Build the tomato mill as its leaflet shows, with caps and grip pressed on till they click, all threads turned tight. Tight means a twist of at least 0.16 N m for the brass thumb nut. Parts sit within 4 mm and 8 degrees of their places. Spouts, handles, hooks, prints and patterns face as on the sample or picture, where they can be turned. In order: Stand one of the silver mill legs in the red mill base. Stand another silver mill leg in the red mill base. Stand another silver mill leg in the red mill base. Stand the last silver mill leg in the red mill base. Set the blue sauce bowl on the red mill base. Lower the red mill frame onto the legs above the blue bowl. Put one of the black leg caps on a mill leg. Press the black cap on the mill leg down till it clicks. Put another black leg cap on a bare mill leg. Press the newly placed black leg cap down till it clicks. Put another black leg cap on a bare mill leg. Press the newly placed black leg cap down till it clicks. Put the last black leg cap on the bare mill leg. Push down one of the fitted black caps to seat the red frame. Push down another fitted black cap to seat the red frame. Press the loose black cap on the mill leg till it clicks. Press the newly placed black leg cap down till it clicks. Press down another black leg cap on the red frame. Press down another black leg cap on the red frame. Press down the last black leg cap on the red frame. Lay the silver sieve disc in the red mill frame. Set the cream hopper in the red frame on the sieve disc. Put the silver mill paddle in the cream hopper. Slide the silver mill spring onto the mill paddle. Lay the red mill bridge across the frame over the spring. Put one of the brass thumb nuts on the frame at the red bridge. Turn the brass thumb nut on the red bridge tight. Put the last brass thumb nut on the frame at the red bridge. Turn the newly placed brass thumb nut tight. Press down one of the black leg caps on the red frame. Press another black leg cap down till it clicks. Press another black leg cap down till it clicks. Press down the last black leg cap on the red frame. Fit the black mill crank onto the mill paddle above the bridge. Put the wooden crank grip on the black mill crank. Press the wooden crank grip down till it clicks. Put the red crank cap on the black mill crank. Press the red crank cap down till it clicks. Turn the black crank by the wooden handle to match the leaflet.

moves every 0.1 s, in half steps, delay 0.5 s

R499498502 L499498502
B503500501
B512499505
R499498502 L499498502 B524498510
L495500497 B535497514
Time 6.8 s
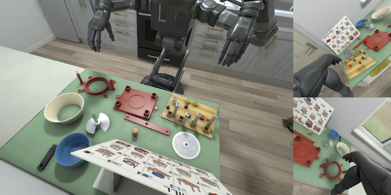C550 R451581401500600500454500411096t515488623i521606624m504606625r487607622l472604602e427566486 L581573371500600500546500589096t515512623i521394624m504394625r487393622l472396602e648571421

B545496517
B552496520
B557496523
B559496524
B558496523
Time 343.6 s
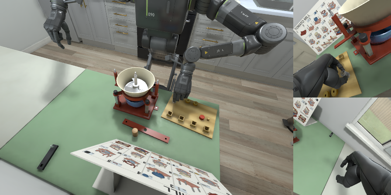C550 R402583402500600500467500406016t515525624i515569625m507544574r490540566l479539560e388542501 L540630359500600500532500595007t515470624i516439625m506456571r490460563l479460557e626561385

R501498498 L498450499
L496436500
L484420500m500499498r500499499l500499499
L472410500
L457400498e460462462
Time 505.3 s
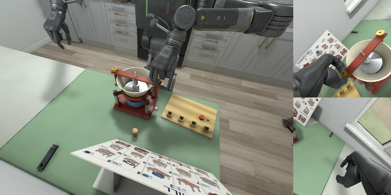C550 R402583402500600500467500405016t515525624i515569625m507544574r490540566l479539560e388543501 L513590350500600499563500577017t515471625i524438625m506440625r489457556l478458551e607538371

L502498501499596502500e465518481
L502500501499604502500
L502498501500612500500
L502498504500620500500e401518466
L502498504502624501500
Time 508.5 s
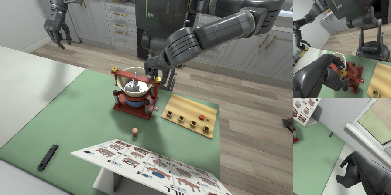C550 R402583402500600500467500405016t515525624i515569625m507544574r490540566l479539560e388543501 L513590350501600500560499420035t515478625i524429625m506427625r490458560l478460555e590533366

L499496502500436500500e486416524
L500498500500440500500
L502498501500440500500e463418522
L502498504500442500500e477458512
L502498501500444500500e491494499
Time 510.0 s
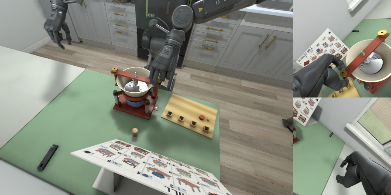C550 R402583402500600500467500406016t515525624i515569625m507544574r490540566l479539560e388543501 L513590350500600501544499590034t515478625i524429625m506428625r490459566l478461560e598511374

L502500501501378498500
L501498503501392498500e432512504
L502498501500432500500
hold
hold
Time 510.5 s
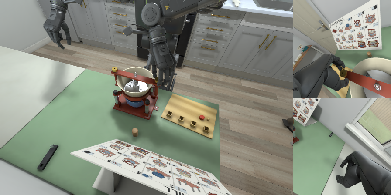C550 R402583402500600500467500406016t515525624i515569625m507544574r490540566l479539560e388543501 L513590350499600500449500586034t515478625i524429625m506428625r490459566l478461560e573510371

L503500502500500500500
hold
Lt500498500i500501500m500501500
L502498501500502500500t500494500i500505500m500507500
L502498501500504500500m500510500
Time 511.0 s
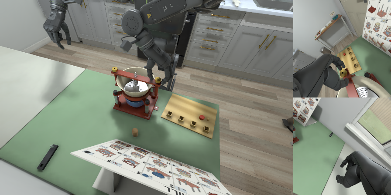C550 R402584402500600500467500406016t515525624i515569625m507544574r490540566l479539560e388543501 L513590350500600500405500532034t515478625i524429625m506428625r490459566l478461560e560513371

L503498502500506500500t500494500i500505500m500505500
L504498500500508500500t500495500i500505500m500505500
L503498499500514500500t500495500i500505500m500501500
L503498499499522502500t500495498i499501499m500503499
L502498501499550502500t501491497i499502499m500504498r500500497l501500497
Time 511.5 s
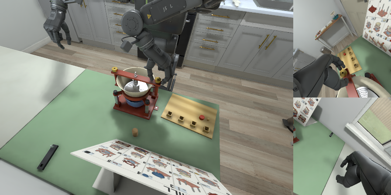C550 R402583402500600500467500406016t515525624i515569625m507544574r490540566l479539560e388543501 L513590350500600500405501532031t515476625i524430625m506430625r490459566l478461560e560513371

L503498499500584500500t501489496i499503498m500505497e545478503
L503498499500610500500i499505499m500505498r500500497
L503498502500618500500t500488497m500506498r500500497l501499498e580476506
L503496502500618500500t500487496i499506498l501499498
L502496501500618500500t500485496i499507498m499507498r500500497l501500498e604496509
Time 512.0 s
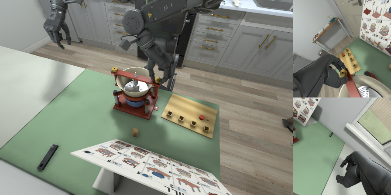C550 R402583402500600500467500406016t515525624i515569625m507544574r490540566l479539560e388543501 L513590350500600500409500541020t515471625i524436626m506437626r490459566l478461560e561512371

L502498501502618501500m499508497r500499497l500500498
L502498501502616501500t500485495i499508498m499509497l500500498e612516516
L502496501499610502500r500499497l500500498
L502496501499602502500e576512520
L501498503500590500500r500499498l500499498e550500518
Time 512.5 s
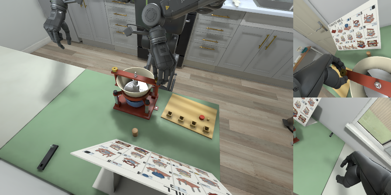C550 R402583402500600500467500405016t515525624i515569625m507544574r490540566l479539560e388543501 L513590350500600500469500595018t516469624i523436625m507437625r490459561l479460556e577508372

L502498501500580500500
L500498500499572502500
L500496500501568503500e531544495
L500496500499568502500t499487496i500506498m501506497r500499499l500499500e530576485
L502496501500572500500t499489497i500505499m501505498e528600480
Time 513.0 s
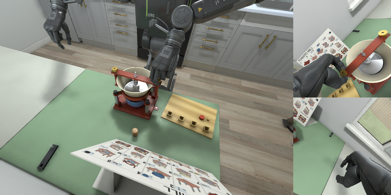C550 R402583402500600500467500406016t515525624i515569625m507544574r490540566l479539560e388543501 L513590351500600500558500581017t516469624i523436625m505438625r490459557l479460553e601511375

Re500500500 L502496501500576500500i500504499e513604478
L502496501500584500500e489602475
L502498501500598500500
L502498501500612500500t500488497i499505499
L502498501499618502500t500486496i499506498m499507497
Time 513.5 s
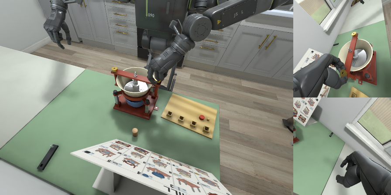C550 R402583402500600500467500406016t515525624i515569625m507544574r490540566l479539560e388543501 L513590351500600500594500533017t515470624i523437625m506439625r490458556l478459551e608518376

L502498501499620502500t501485496i499507498m499508497
L502496501500620500500t501484495m499508496
L502496501500622500500e384492479
L502498501498620499500
L502496501498620499500e393476496
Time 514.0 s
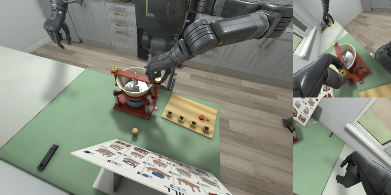C550 R402583402500600500467500406016t515525624i515569625m507544574r490540566l479539560e388543501 L513590350501600500592499460018t515470624i524436625m507438625r490457556l478458551e604539370

L502496504498620499500e400456503
L503496502498604499500e420442508
L504496500497564498500
hold
L504496500498504499500t500487496m500506498
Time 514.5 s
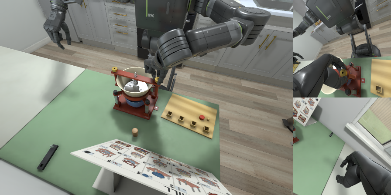C550 R402584402500600500467500406016t515525624i515569625m507544574r490540566l479539560e388543501 L513590350499600501518501402017t515469624i524436625m505438625r490457556l478458551e579541364

Lt499490497i499506498m501505498
Lt499492498i499505499m501504499
Lt500496499i499502499m500502499
L504498500498496499500t501500500i500499500m499500500
L504498500498490499500t501501500i500499500m499499500
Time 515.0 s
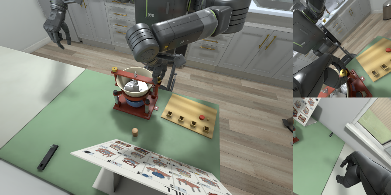C550 R402584402500600500467500406016t515525624i515569625m507544574r490540566l479539560e388543501 L513590351500600500453500412017t515469624i524436625m505439625r490457556l478458551e565534365

L504498500500482500500t501501500i500498500m500499500
L503498499500450500500t501502500i500497500m500498500e529500499
L503498499499414502500t500504500i500495500m500495499r500500501
L504498500500388500500t500506500i500495500m500493500r500501502l500500503e584494499
L503498502501380503500m501494500r500502506l501502505
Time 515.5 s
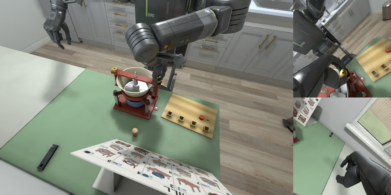C550 R402583402500600500467500406016t515525624i515569625m507544574r490540566l479539560e388543501 L513590351500600500453500412019t515471624i524436625m506438625r490457556l478458551e564534365

L503498502500380500500r500501504l501502506
L501496503499380502500t500501500r500502506l500501503e612490519
L501496503499378502500r500501505l500500502e610478527
Re500500500 L502496501499380502500l500500502
L502498501501384503500
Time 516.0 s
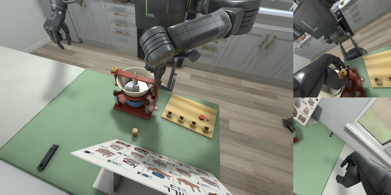C550 R402584402500600500467500406016t515525624i515569625m507544574r490540566l479539560e388543501 L513590350500600500501500400029t515475624i524431625m505432625r490457557l478458552e574534364

L502496501501392503500
L502500504501406503500l500501501e534436532
L501498503499420502500
L501496503499432502500
L499498502500438500500l501500500
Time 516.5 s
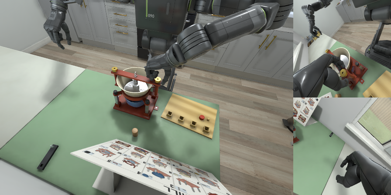C550 R402584402500600500467500406016t515525624i515569625m507544574r490540566l479539560e388543501 L513591350502600500585499447034t515478624i524429625m506429625r490460565l478460558e599530369

L502498501500440500500e466426522
L502498501500442500500e473452514
L502498501500444500500e490490501
L501498498500444500500e497518489
L501498498500440500500e502536480
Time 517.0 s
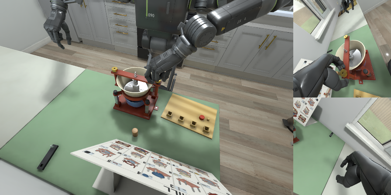C550 R402583402500600500467500406016t515525624i515569625m507544574r490540566l479539560e388543501 L513590350500600500598500519034t515478624i524429625m506429625r490460566l478461559e606515376

L501500498499420502500e490550470
L501498498499398502500
L501498498499384502500
L500496500500380500500
L501500503501378498500e381486484
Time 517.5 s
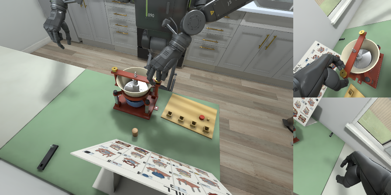C550 R402583402500600500467500406016t515525624i515569625m507544574r490540566l479539560e388543501 L513590351501600500579499561034t515478624i524429625m506429625r490460566l479461559e602506378

L502500501501378498500
L502500501501380498500e391500495
L503500502501378498500e400502500
L503498502500378500500
L502498501500386500500e429516502
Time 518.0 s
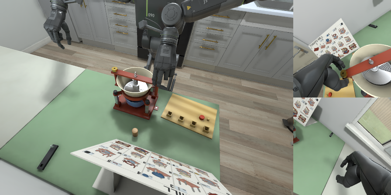C550 R402583402500600500467500406016t515525624i515569625m507544574r490540566l479539560e388543501 L513590350499600500510500600034t515478624i524429625m506429625r490460566l479461559e590512372

L502500501500424500500
L502498501501468498500
hold
hold
hold
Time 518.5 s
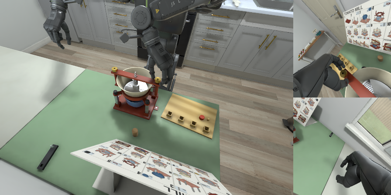C550 R402583402500600500467500406016t515525624i515569625m507544574r490540566l479539560e388542501 L513590350500600500421500562034t515478624i524429625m506429625r490460566l479461559e565511371

L502498501499502502500t500494500i500505500m500505500
L502500501499504502500t500489500i500510500m500510500
L503498499500508500500t500495499i499502500m500502500
L502498501500510500500t500499500i500501500m500501500
L503498499500516500500i500503500m500503500
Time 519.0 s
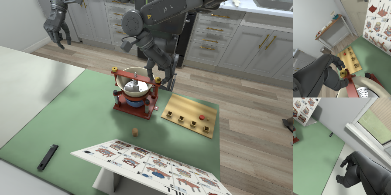C550 R402583402500600500467500406016t515525624i515569625m507544574r490540566l479539560e388543501 L513590351501600500405500532034t515478624i524429625m506429625r490460566l479461559e560513371

L502498501500528500500t501493499i500505499m500505499
L503498499500560500500t501486497i499507499m499507498r500500497l500500498
L503498502500592500500t502482495i498507498m499507497
L503498502499612502500t501484495l501500497e572478504
L504498500499618502500t501483495i499509497m500508497r500500497
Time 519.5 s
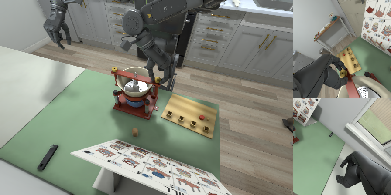C550 R402583402500600500467500406016t515525624i515569625m507544574r490540566l479539560e388543501 L513590350500600500407500536024t515473624i524434625m507434625r490460566l479461559e560513371

L504498500500618500500t500484495l501499498e598490508
L503498499500620500500r500500497l500500498
L503498499500620500500t499484495r500500497l500500498e613510514
L503498499500616500500
L504498500500610500500r500499497l500500498e595518520
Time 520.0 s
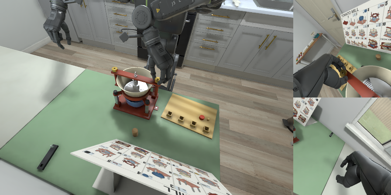C550 R402584402500600500467500406016t515525624i515569625m507544574r490540566l479539560e388543501 L513590350500600500440500580018t516470624i523437625m506437625r490460563l479461557e570510371

L503498499501600503500e571508522
L503498499502590501500
L503498499501580503500r499499499l500499499
L503498499501572503500e531526502
L501498498499568502500e528556491
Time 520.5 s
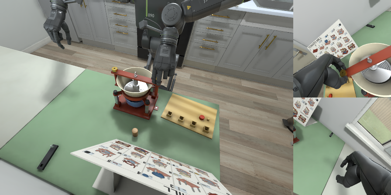C550 R402583402500600500467500405016t515525624i515569625m507544574r490540566l479539560e388543501 L513590351501600500533500594017t516470624i524438625m506438625r491460559l479460554e595511374

L501498498499570502500t499484495r500499499l500499499e526586483
L501498498500574500500e518602478
L503496499500578500500e503604479
L503498499500592500500e476596474
L503498499500606500500
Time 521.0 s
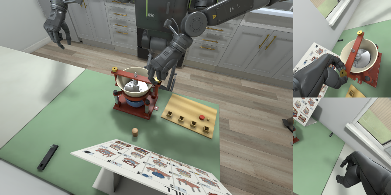C550 R402583402500600500467500406016t515525624i515569625m507544574r490540566l479539560e388543501 L513590351500600500587500548017t515470624i524438625m506438625r490459557l479459552e607514377

L500498500499616502500
L500498500499620502500
L500498500500620500500
L501498503500620500500e384494475
L501496503498620499500
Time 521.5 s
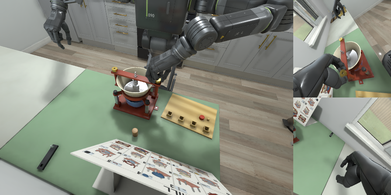C550 R402583402500600500467500406016t515525624i515569625m507544574r490540566l479539560e388543501 L513590351501600500599499488017t515470624i524438625m506438625r490458556l478459551e609536372

L501496503498620499500e390480492
L499498502498620499500e395462500
L499496502498618499500e404436508
L502496501497586498500e436440510
hold
